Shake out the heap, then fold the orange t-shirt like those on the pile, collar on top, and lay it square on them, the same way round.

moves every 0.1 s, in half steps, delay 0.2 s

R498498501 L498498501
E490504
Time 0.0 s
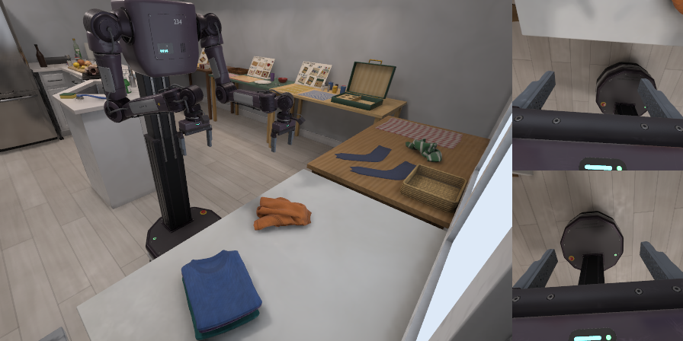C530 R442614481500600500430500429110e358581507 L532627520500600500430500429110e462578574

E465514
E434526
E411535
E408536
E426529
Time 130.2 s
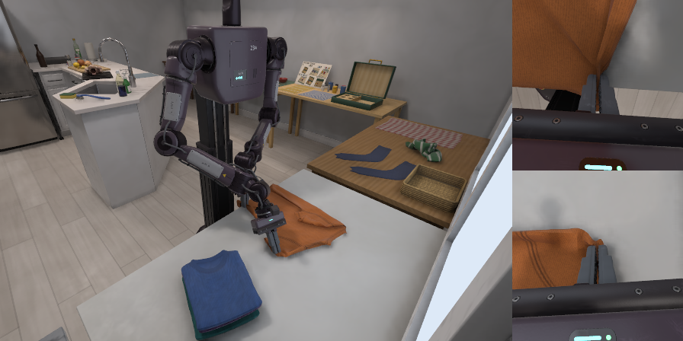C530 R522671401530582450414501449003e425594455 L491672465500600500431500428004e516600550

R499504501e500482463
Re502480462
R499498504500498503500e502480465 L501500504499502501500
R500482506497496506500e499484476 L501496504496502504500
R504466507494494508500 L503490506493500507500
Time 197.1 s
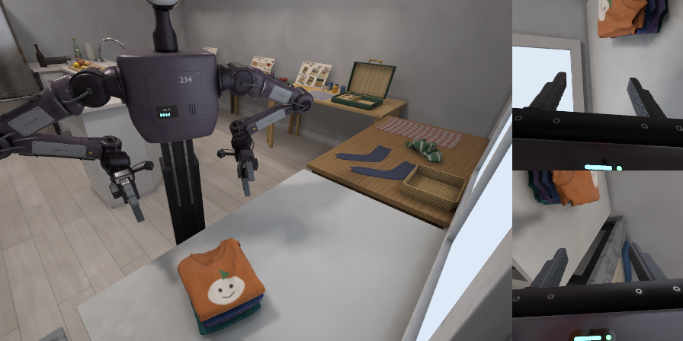C530 R417623392556536426516407466080e318574410 L497623428518536409485593534081e546570516

hold
hold
hold
hold
hold
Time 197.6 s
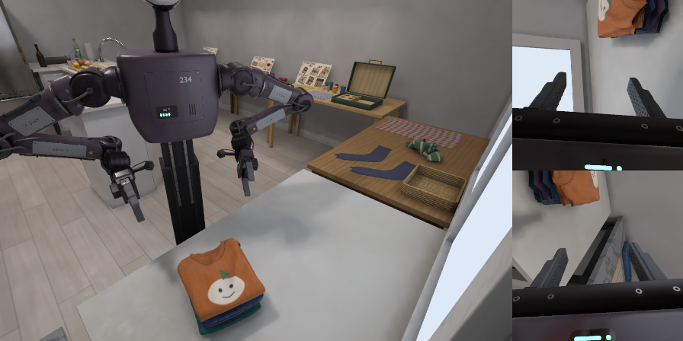C530 R417623392556536426516407466080e318574410 L497623428518536409485593534081e546570516

hold
hold
hold
hold
hold
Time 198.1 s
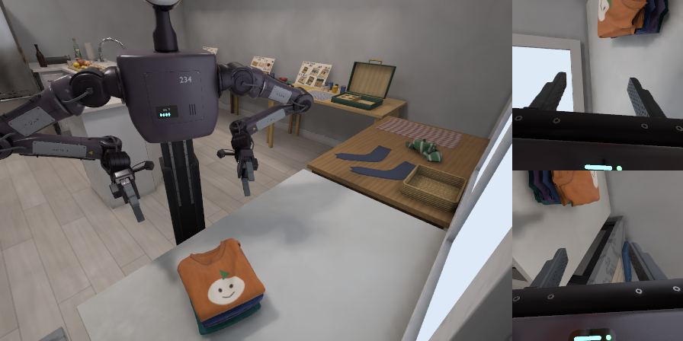C530 R417623392556536426516407466080e318574410 L497623428518536409485593534081e546570516

done
